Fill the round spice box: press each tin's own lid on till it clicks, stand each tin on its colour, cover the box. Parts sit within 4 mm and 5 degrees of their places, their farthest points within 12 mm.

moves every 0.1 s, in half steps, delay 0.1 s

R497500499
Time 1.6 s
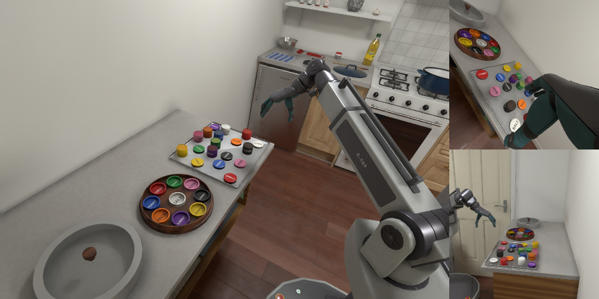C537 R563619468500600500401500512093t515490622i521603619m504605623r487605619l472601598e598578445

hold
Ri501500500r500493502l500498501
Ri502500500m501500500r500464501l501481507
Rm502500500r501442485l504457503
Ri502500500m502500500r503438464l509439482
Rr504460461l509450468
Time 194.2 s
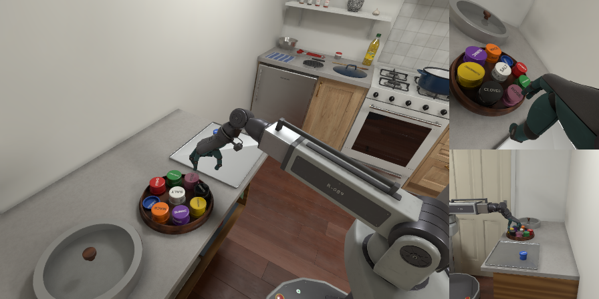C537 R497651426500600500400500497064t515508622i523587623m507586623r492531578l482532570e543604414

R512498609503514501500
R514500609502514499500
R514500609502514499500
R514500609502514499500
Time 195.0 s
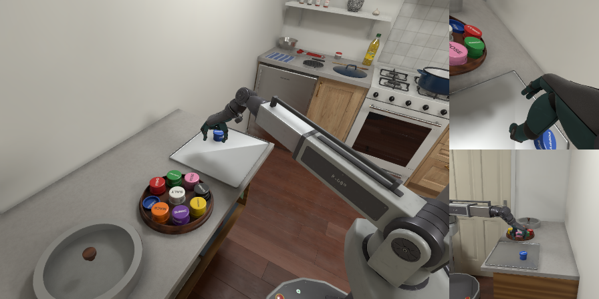C537 R503651472500600500401500517064t515508622i523587623m507586623r492531578l482532570e546603451

R514508609502514499500
R513512607503514501500
R511518594503512501500
R509524580502510499500
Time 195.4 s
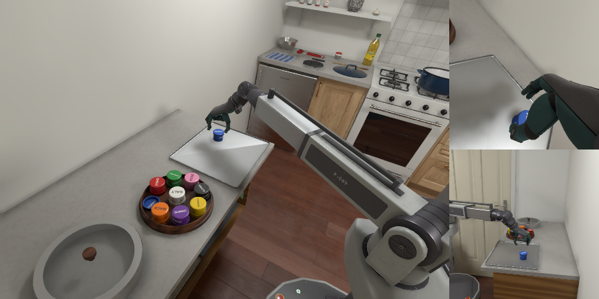C537 R506653494500600500404500527064t515508622i523587623m507586623r492531578l482532570e548605469

R504526551502506499500
R502522523502504499500
R500514504
R497508499
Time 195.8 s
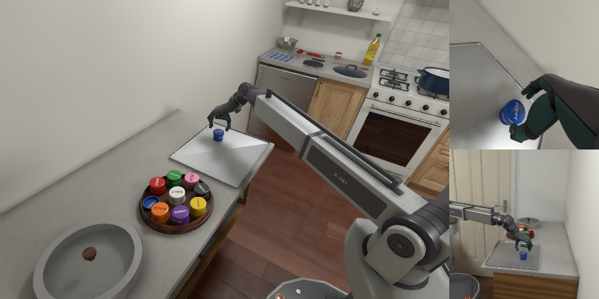C537 R507658501501600500404501530064t515508622i523587623m507586623r492531578l482532570e548609475

R497502499500500500500
hold
hold
hold
R499514498
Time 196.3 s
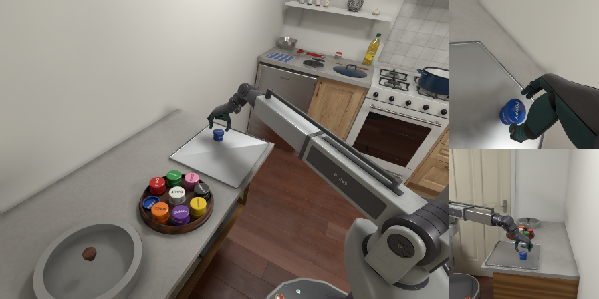C537 R507658501501600500404500530064t515508622i523587623m507586623r492531578l482532570e548609475

R499526498
R497528499
R497522499
hold
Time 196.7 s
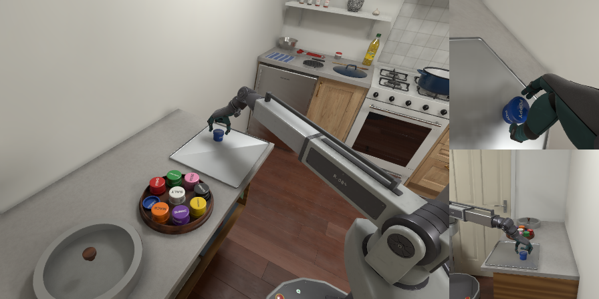C537 R507663501501600500404500530064t515508622i523587623m507586623r492531578l482532570e548614475

hold
hold
Rt500503500i500495500m500497500
Rt500505500i500494500m500495500
Ri500494500
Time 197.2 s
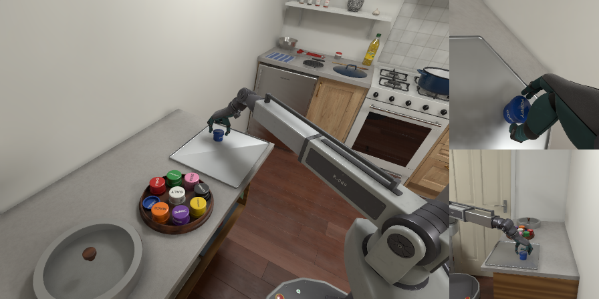C537 R507663501501600500404500530061t515509622i523585623m507585623r492531578l482532570e548614475

Ri500494500m500495500
Rt500502500i500495500m500495500
Rt500502500i500495500m500495500
Rt500498500i501500500m500495500
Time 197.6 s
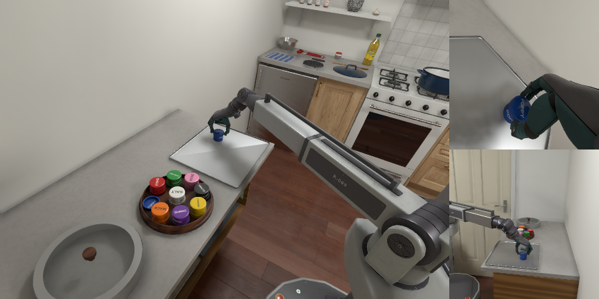C537 R507663501501600500404500530051t515512622i523579623m507579623r492531578l482532570e548614475

Rt500501500i500499500m499500500
Rt501511499i500496500m500496499r500500498l500500499
Rt501522496i499490499m500492498r500499496l501499496
Rt502526494i499487499m500488497
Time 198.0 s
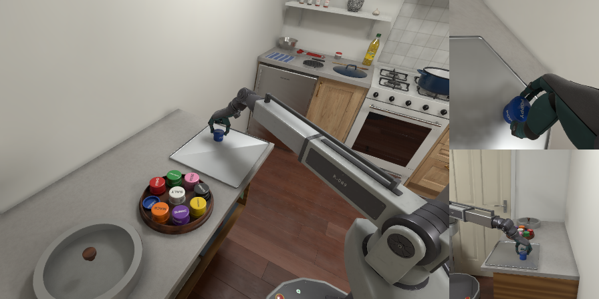C537 R507663501501600500404501530049t515514622i524578623m506578623r492531577l482532569e548614475

Rr500499496l502499496
Rt502524494i498485498m499486497r500499496l501500496
Rr500499496l501500496
R497490499r500499496l501499496
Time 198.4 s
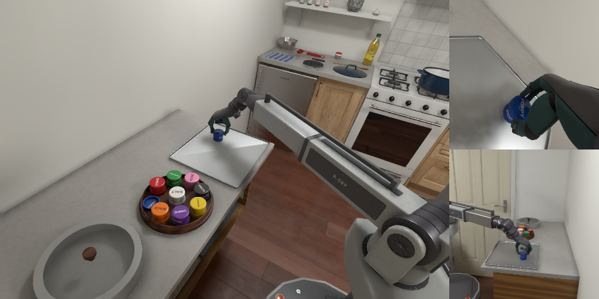C537 R507663501501600500404500530047t515515622i524577623m506577623r492530572l483531563e548614475

R496470497t501525494r500499496l501500496
R491446486i499486498r500499496l501500496
R483426468500498500500
R473422447500496500500m501488497r500499496l500500498
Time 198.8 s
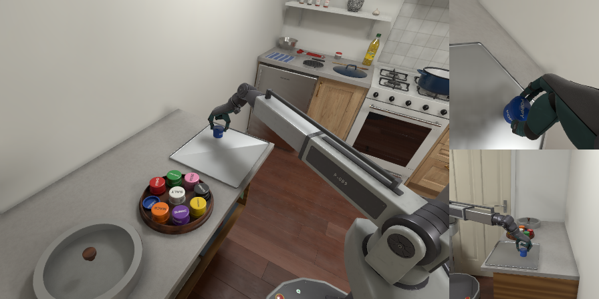C537 R505653498501600500404500529047t515515622i524577623m505577623r492528568l484531558e546605472

R463434427500494500500
R455454410500494500500
R450470404500494500500r500500497
R449484402500494500500
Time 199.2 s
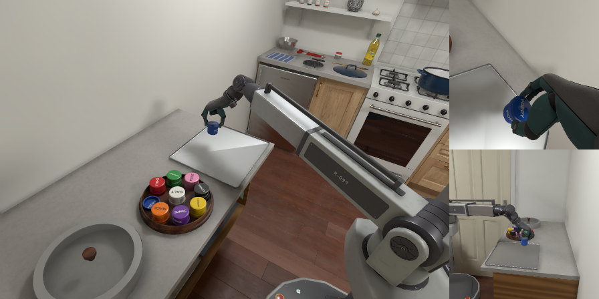C537 R497643481501600501403500525047t514515622i524577623m507577623r492528566l484531557e540596457

R449492400498494501500
R449496400498492501500
R449498400500492500500
R449500400500492500500
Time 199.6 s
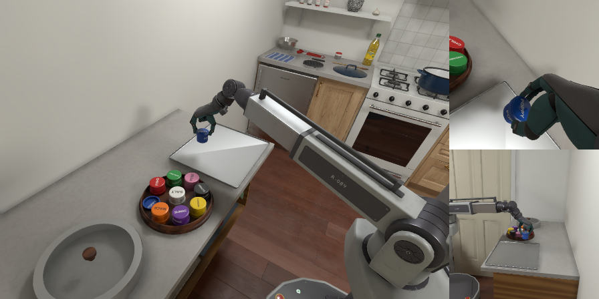C537 R487642460500600501402500520047t514515622i524577623m507577623r492528565l483531557e532596440

R450500398498494501500
R450500400498494501500
R449500400500492500500
R449500400500492500500
